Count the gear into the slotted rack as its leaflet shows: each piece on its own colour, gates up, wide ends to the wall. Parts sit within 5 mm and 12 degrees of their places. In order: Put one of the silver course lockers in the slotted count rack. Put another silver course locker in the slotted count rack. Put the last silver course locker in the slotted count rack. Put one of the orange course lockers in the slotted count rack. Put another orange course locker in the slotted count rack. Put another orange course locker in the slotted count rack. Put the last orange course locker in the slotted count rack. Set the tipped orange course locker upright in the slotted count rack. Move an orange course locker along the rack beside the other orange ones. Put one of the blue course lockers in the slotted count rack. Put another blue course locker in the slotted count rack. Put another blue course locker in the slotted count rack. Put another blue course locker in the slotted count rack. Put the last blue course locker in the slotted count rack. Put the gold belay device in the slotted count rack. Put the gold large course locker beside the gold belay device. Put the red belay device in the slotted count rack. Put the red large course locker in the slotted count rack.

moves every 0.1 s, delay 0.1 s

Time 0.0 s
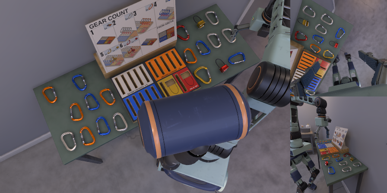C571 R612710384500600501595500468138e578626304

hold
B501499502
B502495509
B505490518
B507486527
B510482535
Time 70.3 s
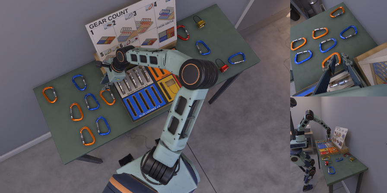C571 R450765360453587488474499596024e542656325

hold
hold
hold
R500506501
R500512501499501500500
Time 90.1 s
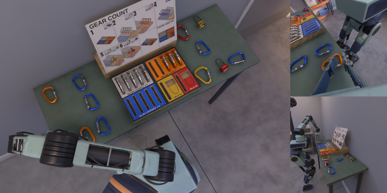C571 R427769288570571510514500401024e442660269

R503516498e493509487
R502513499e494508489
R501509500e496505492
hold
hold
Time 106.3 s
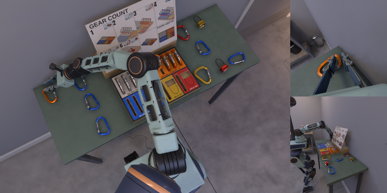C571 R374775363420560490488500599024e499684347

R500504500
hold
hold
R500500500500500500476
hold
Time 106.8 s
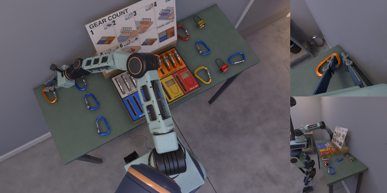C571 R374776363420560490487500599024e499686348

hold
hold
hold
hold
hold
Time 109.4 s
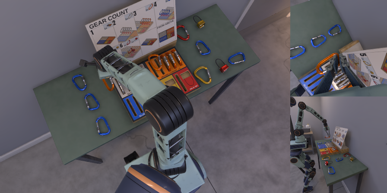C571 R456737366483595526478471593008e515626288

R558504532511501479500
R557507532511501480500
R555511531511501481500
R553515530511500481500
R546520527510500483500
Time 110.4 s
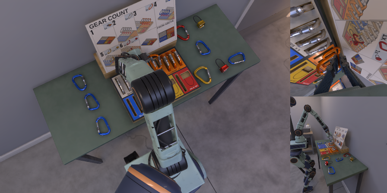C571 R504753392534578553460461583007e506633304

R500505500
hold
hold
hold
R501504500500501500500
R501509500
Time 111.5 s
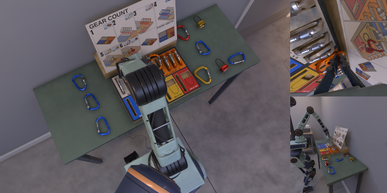C571 R505763392534577553461460583008e502637309

R500508500
R500504499
hold
hold
R500495500
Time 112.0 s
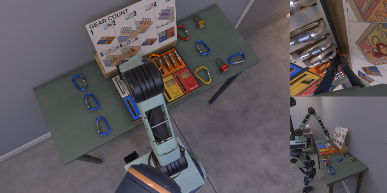C571 R505766393534577554460460583007e500639312

R500489500
R500483500
R500480500
R500483500
R500489500
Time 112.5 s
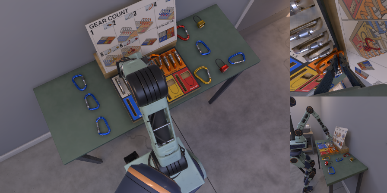C571 R505760392534577554461460583007e503635307

hold
hold
R500500500
hold
R500501500
R500504500502500499500
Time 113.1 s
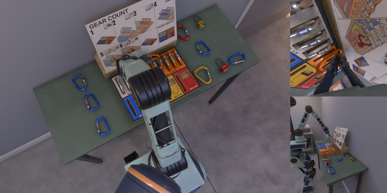C571 R505757392534577553461460583007e504634306

R500508499504499498500
R499512498505498498500
R499513498504498498500
R500513499502499499500
R501511500501500500500
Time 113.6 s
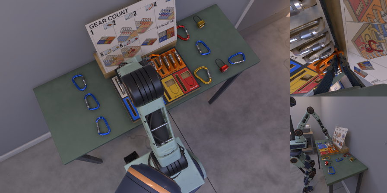C571 R504762392535573559457456579007e500637308

R501510500
R500508500
hold
hold
hold
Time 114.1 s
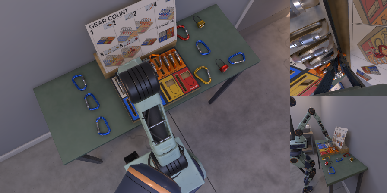C571 R505766392535572559458456579007e498640311

R500495499
R499489499
R499482499
R500479500
R501483500
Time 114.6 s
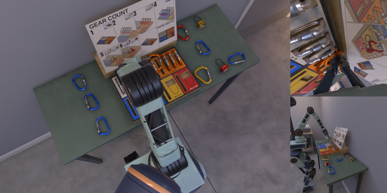C571 R504761392535573560458455579007e500637308

R500489501
hold
R500498500
hold
hold
R502498495
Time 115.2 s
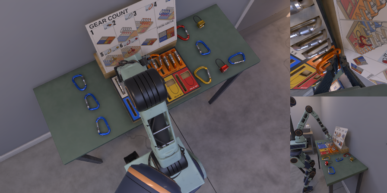C571 R505756392535573559458456579007e502634304

R505495488
R506490475
R505488464
R495488452
R483490446499501499500
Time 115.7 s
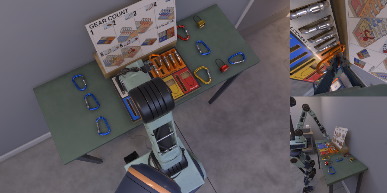C571 R507752379534572560458455579007e505630296

R473494446
R466499449
R465504454
R468508459
R476513469498501499500
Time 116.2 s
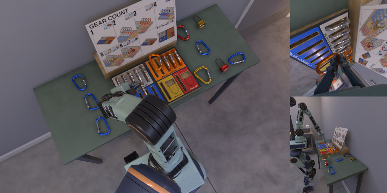C571 R490751351535572559458456579007e505626283

R483517479
R490516489
R496512495
hold
hold
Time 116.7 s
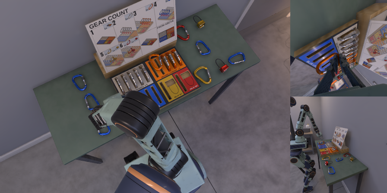C571 R484758343536573558458457580007e496629287

hold
hold
R499505500501499500500
R499509500502499501500
R499511500502499500500
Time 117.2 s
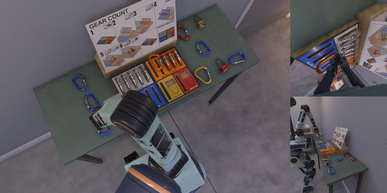C571 R484759343536573559458456579007e495630287

R500512499
R500512499e491507511
R500511500
R501509500
R500507500
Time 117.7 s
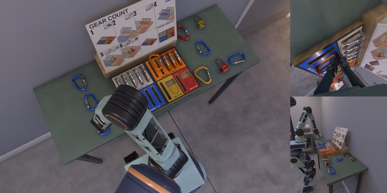C571 R484766343536572560457455579007e489633292

R500504500
hold
hold
R501500500500500500511
hold
hold
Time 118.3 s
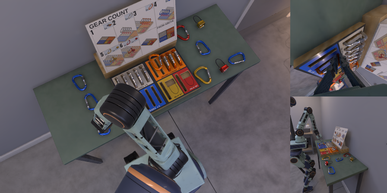C571 R484767343535572560457455579008e488635294

hold
R499500499
R495497496
R490493492
R488488489
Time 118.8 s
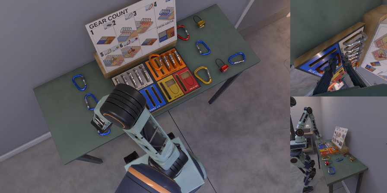C571 R483766343535572560457455579019e488634293

R488483490
R494477498500503502500
R503475509499508505500
R513478523497516509500
R520483534495525514500
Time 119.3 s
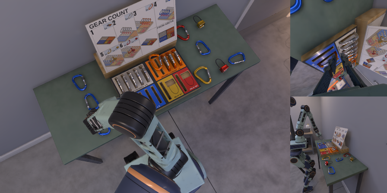C571 R479756341536573558463454581019e496629286

R525489543494531518500
R527493548494534519500
R529497550494536520500
R528500549494536520500
R528502548494535520500
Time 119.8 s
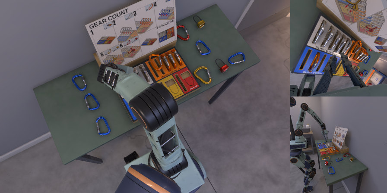C571 R493751364533590527529463588019e507628293

R527505548495534520500
R525508544495531518500
R521510538496527515500
R515514528497521512500
R511517520498515509500
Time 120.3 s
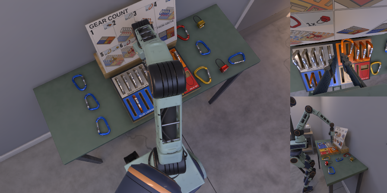C571 R507753389508600502583492555019e516638314

R506515511500508505500
R501511503
R499506499
hold
R500500500
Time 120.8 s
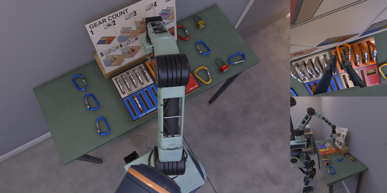C571 R510760394500600500591501542019e520643322

hold
hold
R500504500
R500509500
R501515501
R501516501
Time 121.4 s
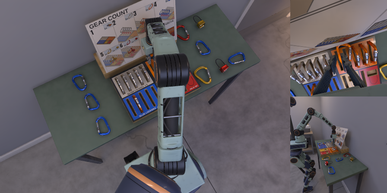C571 R510762394500600500591500542019e520643322

R500513500
R500508500
R500504500
R500502500
hold
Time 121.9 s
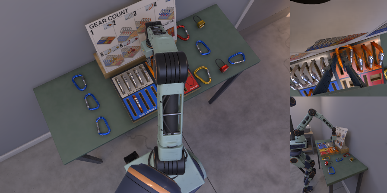C571 R510768395500600500591500542019e519646325

R500500500500500500481
hold
hold
hold
hold
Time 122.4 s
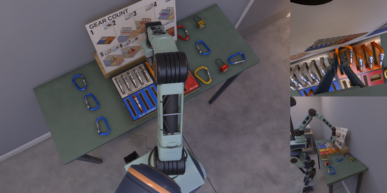C571 R510768395500600500591500542009e519646325

hold
hold
hold
R502495496
R504489491
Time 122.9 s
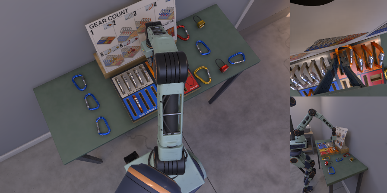C571 R510768394500600500591500542008e519646325

R504479481
R500472470
R489471460
R476474453499499499500
R465481453499498499500
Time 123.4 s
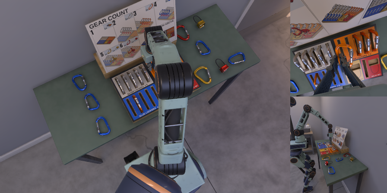C571 R508756379500600501590500543008e520635311

R457487455499497500500
R452493457
R450497459498498500500
R449501461499497500500
R448503461
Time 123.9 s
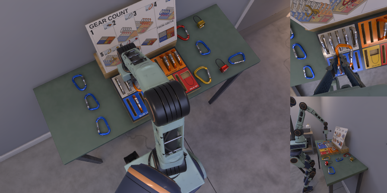C571 R483751355500600500588499547008e514628293

R448507462499498501500
R449512463499497501500
R455519467
R463526472500499501500
R475529481500499501500
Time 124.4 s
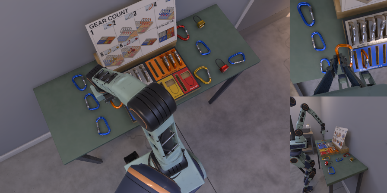C571 R457758336500600500587500550008e506628291

R487528491e486510517
R495521497
R499513499
hold
R501501500
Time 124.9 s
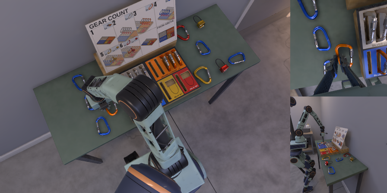C571 R452769332500600500586500551008e498633298

hold
hold
R500506500
R500512500
R500513500
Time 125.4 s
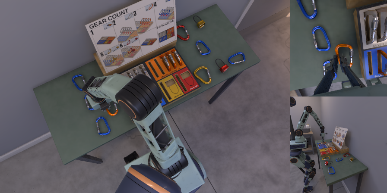C571 R452771332500600500586500551008e498633299

R500509500
R500505500
hold
hold
R500500500
R500502500
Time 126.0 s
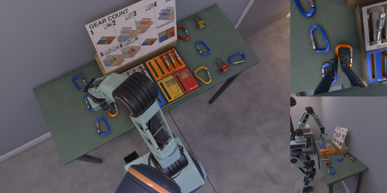C571 R452774332500600500586500551008e495635301

R500505500
R500506500
R500505500
R500505500
R500500500
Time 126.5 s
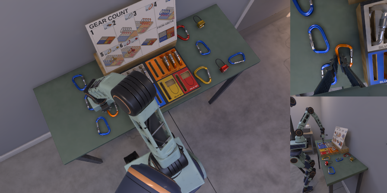C571 R452777332500600500586500551008e494636303

hold
hold
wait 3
R500500500500500500511
hold
hold
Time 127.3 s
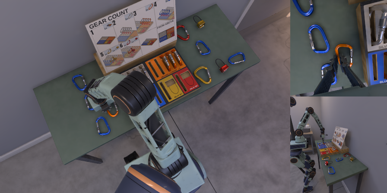C571 R452776332500600500586500551008e494636302

hold
R500499500
R500494500
R500487500500500500505
R500480500500499501500
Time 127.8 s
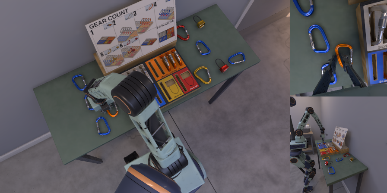C571 R452775332500600500586500551019e495635302

R501476501501497502500
R502478505503489506500
R504483508505480511500
R504490509506478514500
R504495509506478514500
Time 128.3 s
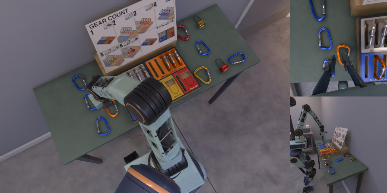C571 R452765334490599504576505564024e505629295

R503498509506478514500
R503499509506478514500
R504499509507478514500e534505518
R505499510507477514500e538509522
R505501510507475515500e550519532
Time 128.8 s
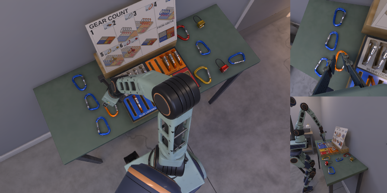C571 R455763339462592506542511590024e522629299

R505502511508473517500
R505504511508474516500
R504507509507478514500
R502510505505485510500
R502511502503492505500
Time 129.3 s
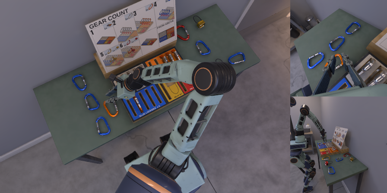C571 R457765344438578494494503600024e551645318

R501508501
hold
hold
R500501500
R499505500
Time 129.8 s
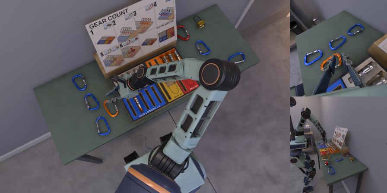C571 R458768345435576492487500599024e556651322

R498510500499500500500
R498514500
R498516499
R499514499
R500509500
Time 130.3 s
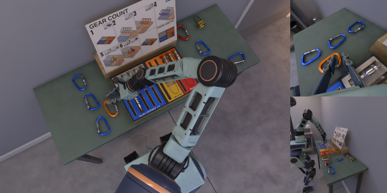C571 R457774345435576491487501599024e556656327

hold
R500501500
R500500500500500500475
hold
hold
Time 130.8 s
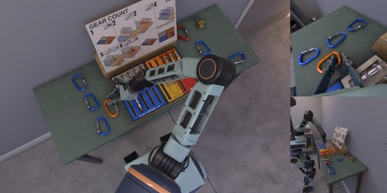C571 R457777345435576491487500599021e556658328

hold
hold
hold
hold
hold
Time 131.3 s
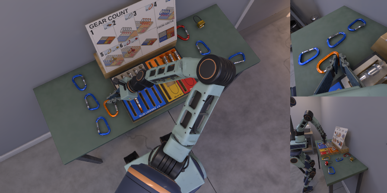C571 R457777345435576491487500599008e556658328

R500494500
R500485500
R502472501501500499500
R505461504502499497500
R513454511504500492500e473450452
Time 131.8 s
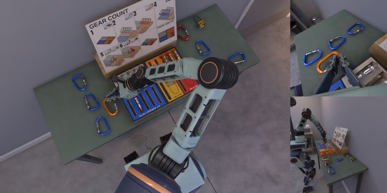C571 R458767345436577492487499599008e556652323

R521454519507500486500
R530461528511500479500
R538471536515500474500
R544481542517500470500
R548488545518501467500
